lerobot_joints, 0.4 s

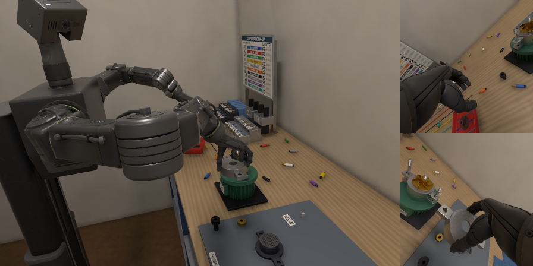R joints 103 53 -107 126 56 -71 80, 493 -164 222, -1 0 -100, 100 1 -1, 69, tips 12 -2 105, 20 80 106, 5 80 105, -8 36 48, -19 35 43. L joints 107 78 -107 133 60 -68 62, 453 272 240, 0 0 -100, -100 -1 0, 32, tips 12 -17 104, 20 -61 105, 5 -62 105, -8 -34 56, -18 -33 50. Torso joints 830. Base. Camera 285 -818 604, 17 91 -37, 97 -22 -9
{"right_j1.pos": 103.0, "right_j2.pos": 53.1, "right_j3.pos": -106.9, "right_j4.pos": 125.7, "right_j5.pos": 55.7, "right_j6.pos": -70.8, "right_j7.pos": 80.0, "right_grip.pos": 86, "right_thumb_x.pos": 12.4, "right_thumb_y.pos": -2.2, "right_thumb_z.pos": 105.1, "right_index_x.pos": 19.7, "right_index_y.pos": 79.6, "right_index_z.pos": 105.6, "right_middle_x.pos": 4.9, "right_middle_y.pos": 79.6, "right_middle_z.pos": 105.5, "right_ring_x.pos": -8.2, "right_ring_y.pos": 36.2, "right_ring_z.pos": 47.7, "right_little_x.pos": -18.6, "right_little_y.pos": 34.7, "right_little_z.pos": 43.1, "left_j1.pos": 107.4, "left_j2.pos": 77.8, "left_j3.pos": -107.1, "left_j4.pos": 133.1, "left_j5.pos": 60.3, "left_j6.pos": -67.6, "left_j7.pos": 62.2, "left_grip.pos": 39, "left_thumb_x.pos": 12.4, "left_thumb_y.pos": -17.2, "left_thumb_z.pos": 104.5, "left_index_x.pos": 20.2, "left_index_y.pos": -61.4, "left_index_z.pos": 105.0, "left_middle_x.pos": 4.8, "left_middle_y.pos": -61.7, "left_middle_z.pos": 105.4, "left_ring_x.pos": -8.3, "left_ring_y.pos": -33.8, "left_ring_z.pos": 55.5, "left_little_x.pos": -17.6, "left_little_y.pos": -32.9, "left_little_z.pos": 49.6, "t1.pos": 830.3, "forward.pos": 0.0, "left.pos": 0.0, "turn_left.pos": 0.0}

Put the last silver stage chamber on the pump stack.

{"right_j1.pos": 105.1, "right_j2.pos": 30.1, "right_j3.pos": -108.6, "right_j4.pos": 109.7, "right_j5.pos": 60.2, "right_j6.pos": -70.2, "right_j7.pos": 88.0, "right_grip.pos": 67, "right_thumb_x.pos": 13.4, "right_thumb_y.pos": 22.9, "right_thumb_z.pos": 106.0, "right_index_x.pos": 18.8, "right_index_y.pos": 63.7, "right_index_z.pos": 105.6, "right_middle_x.pos": 4.8, "right_middle_y.pos": 65.7, "right_middle_z.pos": 104.4, "right_ring_x.pos": -8.2, "right_ring_y.pos": 36.2, "right_ring_z.pos": 46.9, "right_little_x.pos": -18.5, "right_little_y.pos": 35.5, "right_little_z.pos": 42.4, "left_j1.pos": 107.2, "left_j2.pos": 78.0, "left_j3.pos": -107.2, "left_j4.pos": 133.2, "left_j5.pos": 60.0, "left_j6.pos": -67.4, "left_j7.pos": 62.3, "left_grip.pos": 39, "left_thumb_x.pos": 12.5, "left_thumb_y.pos": -17.1, "left_thumb_z.pos": 104.5, "left_index_x.pos": 20.2, "left_index_y.pos": -60.5, "left_index_z.pos": 105.0, "left_middle_x.pos": 4.8, "left_middle_y.pos": -62.4, "left_middle_z.pos": 105.4, "left_ring_x.pos": -8.4, "left_ring_y.pos": -33.8, "left_ring_z.pos": 55.5, "left_little_x.pos": -18.1, "left_little_y.pos": -32.9, "left_little_z.pos": 49.2, "t1.pos": 831.8, "forward.pos": 0.0, "left.pos": -0.1, "turn_left.pos": 0.0}
